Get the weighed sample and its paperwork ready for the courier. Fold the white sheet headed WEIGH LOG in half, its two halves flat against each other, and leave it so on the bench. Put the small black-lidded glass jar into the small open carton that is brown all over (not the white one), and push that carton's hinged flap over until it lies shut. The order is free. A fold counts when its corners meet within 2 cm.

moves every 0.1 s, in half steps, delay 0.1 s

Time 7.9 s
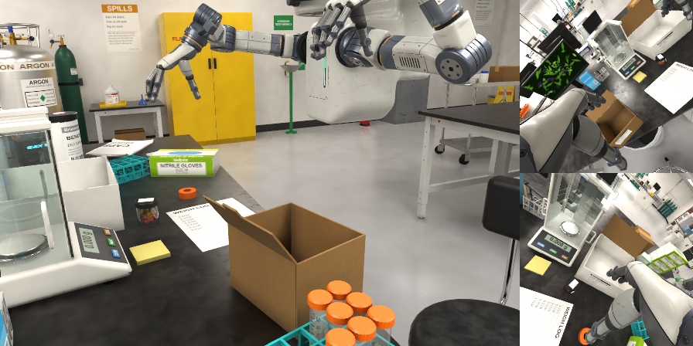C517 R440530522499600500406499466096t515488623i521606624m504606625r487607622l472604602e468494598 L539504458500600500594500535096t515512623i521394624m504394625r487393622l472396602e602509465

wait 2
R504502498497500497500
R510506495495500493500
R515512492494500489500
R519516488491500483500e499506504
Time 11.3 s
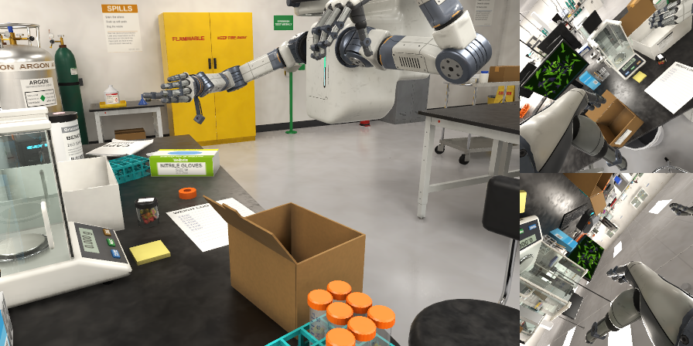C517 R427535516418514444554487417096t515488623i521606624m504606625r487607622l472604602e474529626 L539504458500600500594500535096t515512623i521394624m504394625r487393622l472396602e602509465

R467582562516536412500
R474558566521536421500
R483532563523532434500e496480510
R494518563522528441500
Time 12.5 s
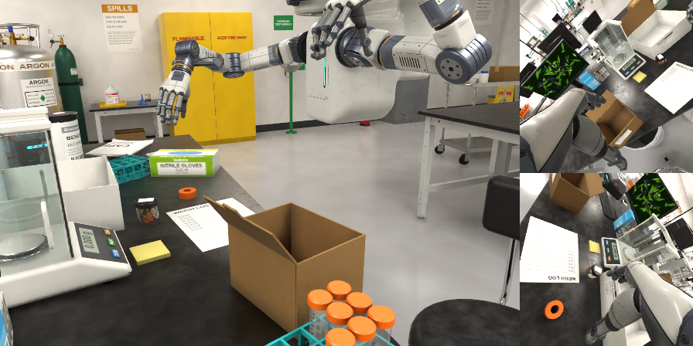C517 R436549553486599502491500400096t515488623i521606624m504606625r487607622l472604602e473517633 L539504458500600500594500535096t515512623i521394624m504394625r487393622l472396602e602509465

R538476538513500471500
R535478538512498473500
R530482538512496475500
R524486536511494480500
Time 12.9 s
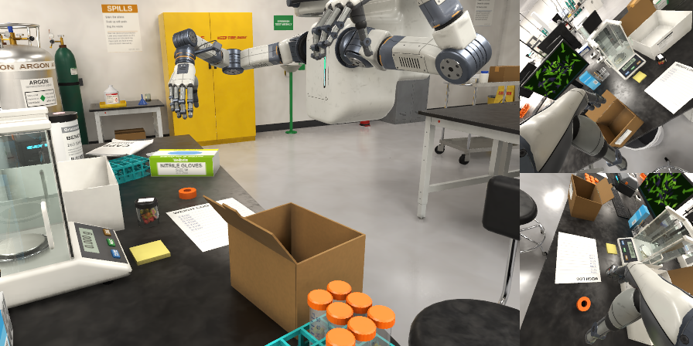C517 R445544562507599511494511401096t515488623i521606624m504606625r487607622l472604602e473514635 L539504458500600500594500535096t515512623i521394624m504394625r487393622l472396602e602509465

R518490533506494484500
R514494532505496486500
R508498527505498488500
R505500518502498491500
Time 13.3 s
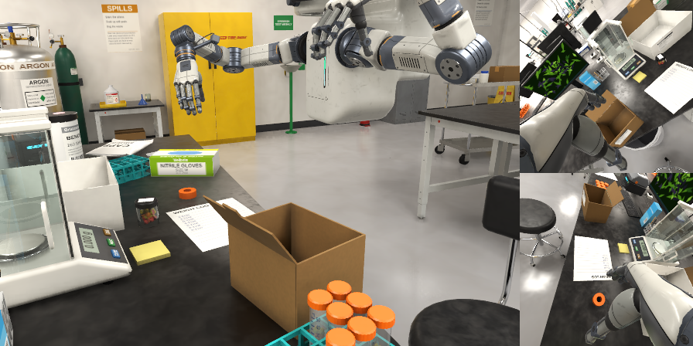C517 R449542570518597516499516401096t515488623i521606624m504606625r487607622l472604602e473513637 L539504458500600500594500535096t515512623i521394624m504394625r487393622l472396602e602509465

R503500508501498496500
R502502504
hold
hold
hold
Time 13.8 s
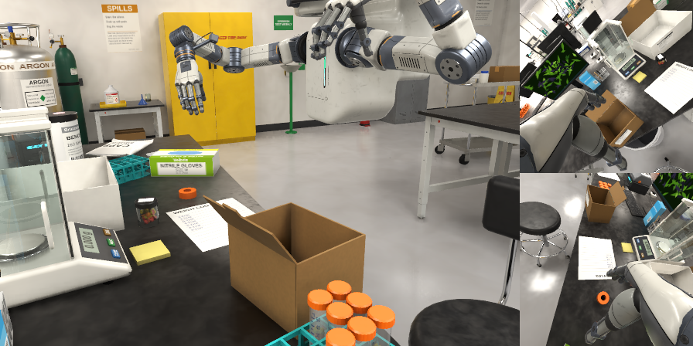C517 R450542572521596517501517402096t515488623i521606624m504606625r487607622l472604602e474513638 L539504458500600500594500535096t515512623i521394624m504394625r487393622l472396602e602509465

hold
L500502497
L501502496501500501500
L501504493503498503500
L500506492504498504500
L498508487504500504500e499512501
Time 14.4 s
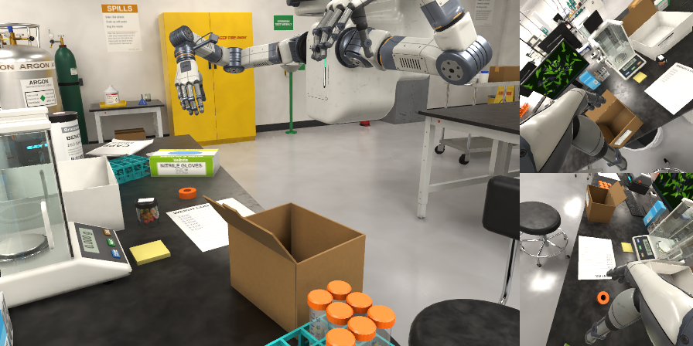C517 R450542572521596517501517402096t515488623i521606624m504606625r487607622l472604602e474513638 L539505457498600501593501536096t515512623i521394624m504394625r487393622l472396602e602510465

L499512483507500504500e499518501
L499514480509498505500e500522503
L499518480507498507500e499522504
L498520479509498508500e500524506
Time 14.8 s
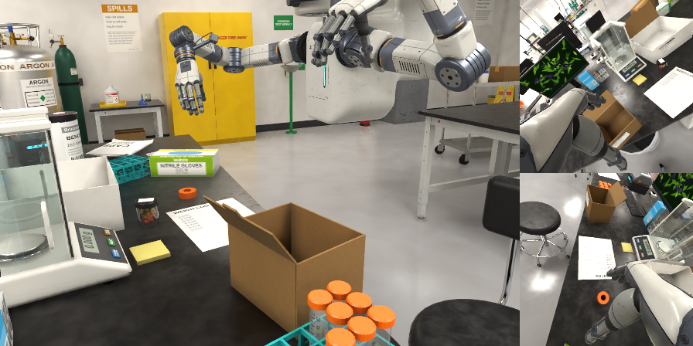C517 R450542572521596517501517402096t515488623i521606624m504606625r487607622l472604602e474513638 L538507454495600507593502537096t515512623i521394624m504394625r487393622l472396602e603513466

R500500500 L495526476512498508500e502528507
L492530476512500508500e497530506
L488532475512500511500e495534506
L485538475513500512500e489538506
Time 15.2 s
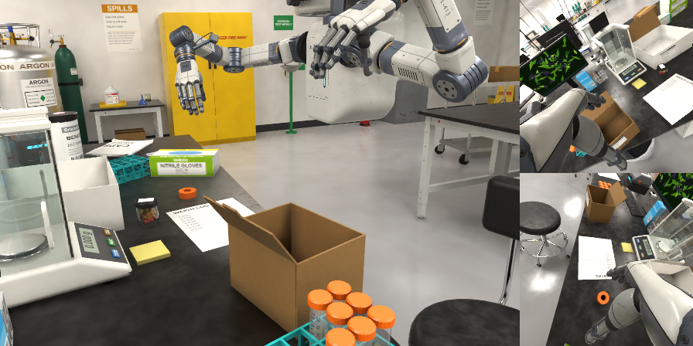C517 R450542572521596517501517402096t515488623i521606624m504606625r487607622l472604602e474513638 L537513449488598515593505538096t515512623i521394624m504394625r487393622l472396602e602519467

L481542477515502511500e486540506
L475546480515504511500e482540505
L468552481513504512500e478544507
L460556485515506514500e472546507
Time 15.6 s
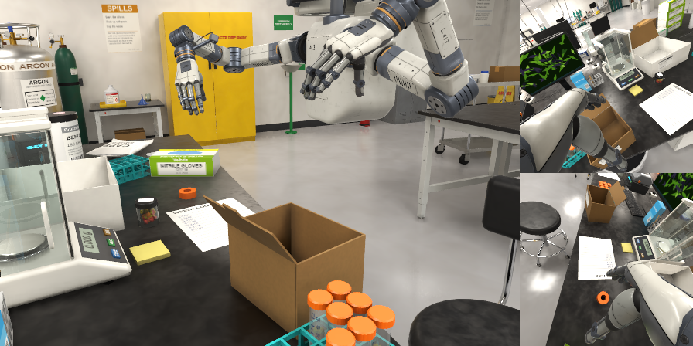C517 R450542572521596517501518402096t515488623i521606624m504606625r487607622l472604602e474513638 L532523444481595526593509537096t515512623i521394624m504394625r487393622l472396602e599527468

L452556491515508514500e465544506
L443558497513510512500e458544505
L434558504512512511500e452542505
L423556513510514512500e446538505
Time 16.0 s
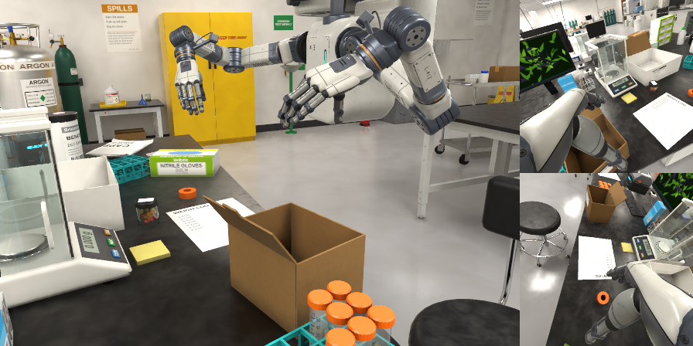C517 R450542572521596517501518402096t515488623i521606624m504606625r487607622l472604602e474513638 L521535443475589538594513531096t515512623i521394624m504394625r487393622l472396602e592537469

L415554522509518511500e442536507
L409550531508520512500e438532505
L401544539505520513500e432528506
L396536548502522510500e429520506
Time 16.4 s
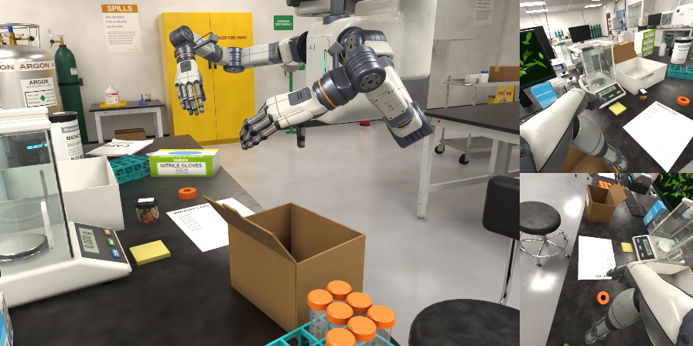C517 R450542572521596517501518402096t515488623i521606624m504606625r487607622l472604602e474513638 L502547448474584547596519519096t515512623i521394624m504394625r487393622l472396602e579544470

L393528557499524510500e427514506
L394522565495526512500
L397516571491526510500
L400508576489526509500e425494507
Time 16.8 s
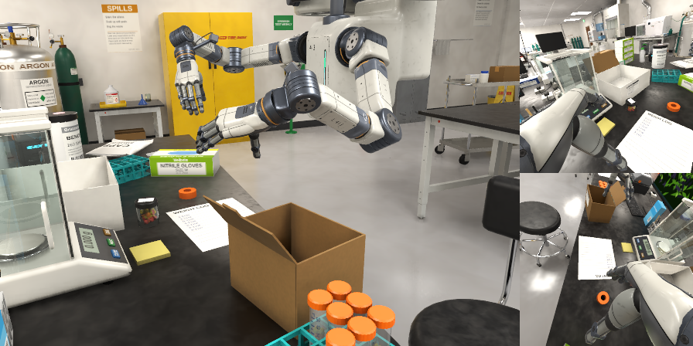C517 R450542572521596517501518402096t515488623i521606624m504606625r487607622l472604602e474513638 L476553463478584550596527497096t515512623i521394624m504394625r487393622l472396602e558547472

L403502579486528509500e425486507
L407496580481528509500e427480509
L417492578478526509500e431476510
L424490577478526509500e435472511
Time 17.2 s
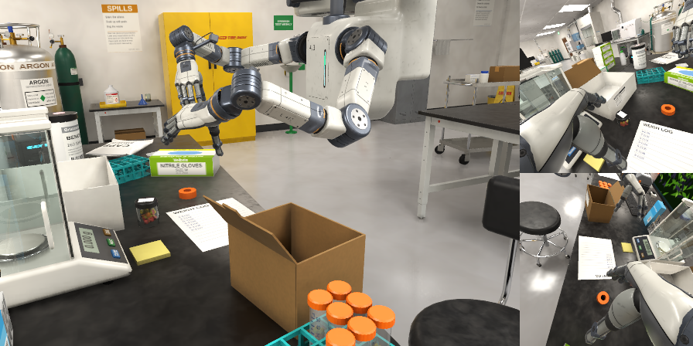C517 R450542572521596517501518402096t515488623i521606624m504606625r487607622l472604602e474513638 L458553478483588544592530476096t515512623i521394624m504394625r487393622l472396602e546544473

L429488574475524509500e437468512
L439488566472522510500e442466512
L446486562472522510500e450464513
L451486556472520510500e452462513
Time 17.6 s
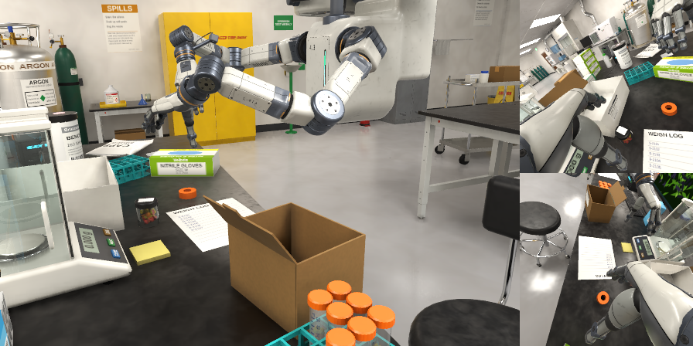C517 R450542572521596517501518402096t515488623i521606624m504606625r487607622l472604602e474513638 L442551494485595527583527451096t515512623i521394624m504394625r487393622l472396602e529535476

L455486548469518510500e457460512
L461486540471516508500e462460511
L466486534472516510500e467464513
L470484530473514508500e472464512
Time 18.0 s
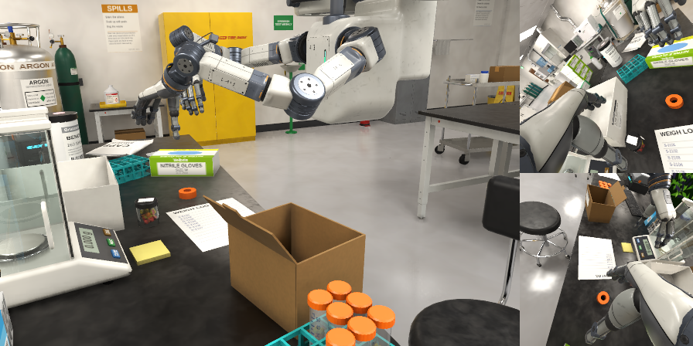C517 R450542572521596517501518402096t515488623i521606624m504606625r487607622l472604602e474513638 L434548501482598510575520437096t515512623i521394624m504394625r487393622l472396602e522528478

L474486522476512508500e476468511
L477486517478510507500e481472512
L481488512479508508500e481474509
L483488509483506506500e489478506
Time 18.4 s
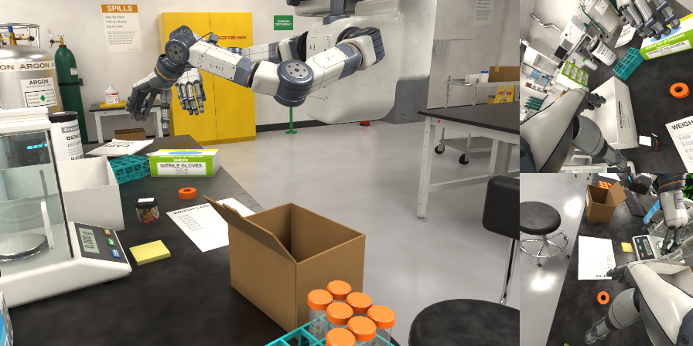C517 R450542572521596517501518402096t515488623i521606624m504606625r487607622l472604602e474513638 L428545505477597494568511428096t515512623i521394624m504394625r487393622l472396602e516521481

L486492506485506505500e489480506
L490494505489504503500e489484506
L494494503493502502500e493490505
L496496502496502502500
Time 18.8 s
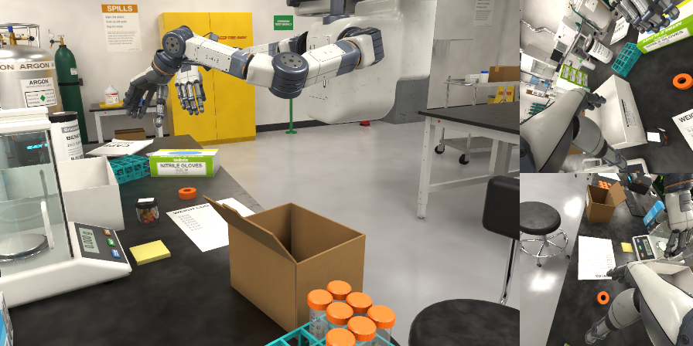C517 R450542572521596517501517402096t515488623i521606624m504606625r487607622l472604602e474513638 L425543506474595485565506425096t515512623i521394624m504394625r487393622l472396602e513517482

hold
hold
hold
R500504500 L501504499
R500512500e500518497 L500514500e501512499
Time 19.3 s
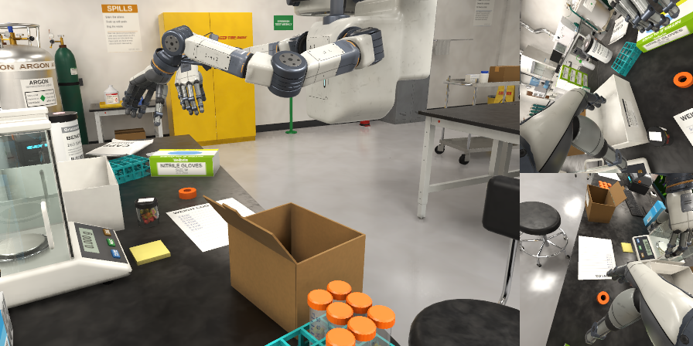C517 R450542572521596517501517402096t515488623i521606624m504606625r487607622l472604602e474513638 L425543506473595484565505424096t515512623i521394624m504394625r487393622l472396602e513516483

R500526500e500534497 L500528500e501526499
R500540500e500540500 L500540500e500538500
R500550500e501544501 L500548500e501544499
R500550500e501546501 L500550500e500546500
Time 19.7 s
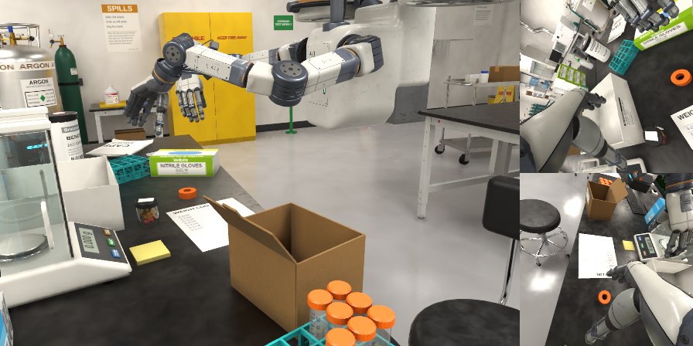C517 R450549572521596517501518402096t515488623i521606624m504606625r487607622l472604602e474519638 L425550506473595484565505424096t515512623i521394624m504394625r487393622l472396602e513521482

R500544500e500542500 L500544500e500544500
R500542500e500542500 L500542500e500542500
R500542500e500542500 L500540500e500542500
R500540500e500542500 L500540500e500542500
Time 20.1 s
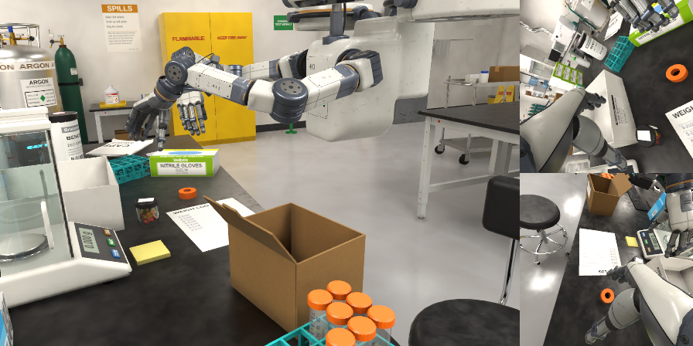C517 R450559572521596517500518402096t515488623i521606624m504606625r487607622l472604602e474528638 L425560506473595484565505424096t515512623i521394624m504394625r487393622l472396602e513531482

R500540500e500540500 L500540500e500542500
R500542500e500542500 L500542500e500542500
R500542500e500542500 L500542500e500542500
R500540500e500542500 L500540500e500540500
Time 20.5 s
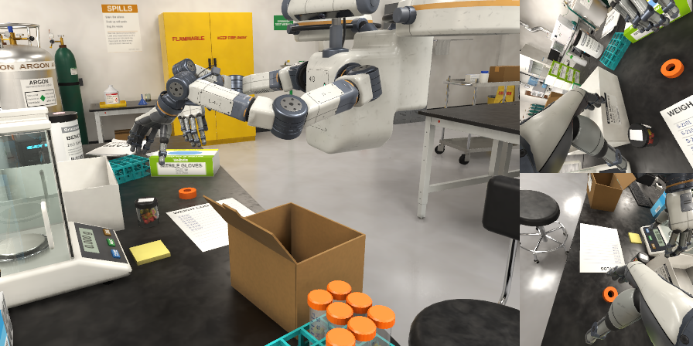C517 R450570572521596517501518402096t515488623i521606624m504606625r487607622l472604602e474540638 L425570506473595484565505424096t515512623i521394624m504394625r487393622l472396602e513543482

R500534500e499538499 L500534500e500538500
R500526500e499532499 L500524500e497532500
Re499518499 L500512500
hold
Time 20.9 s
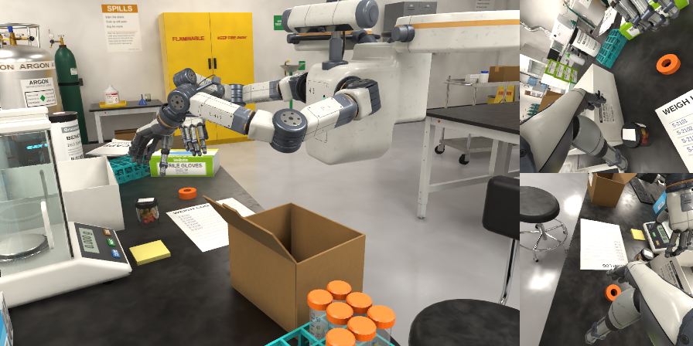C517 R450575572521596517501518402096t515488623i521606624m504606625r487607622l472604602e473546637 L425576506473595484565505424096t515512623i521394624m504394625r487393622l472396602e513549482

L500500500
hold
hold
L499508499t500496501i500504501m500505500r500505500l500503502
L496516496
